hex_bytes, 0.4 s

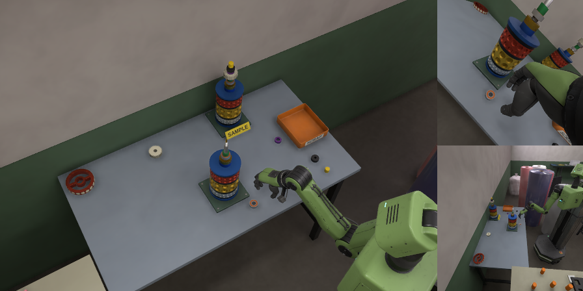R 201 1473 852, 2 100 3, -73 0 68, 45, tips 15 17 125, 23 77 126, 6 77 126, -10 40 66. Base. Camera 1590, 1 81 58, 100 -2 0

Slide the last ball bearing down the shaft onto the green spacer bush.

88B7AAAB881683D7D0870800800800800800800800800800800800800800800800
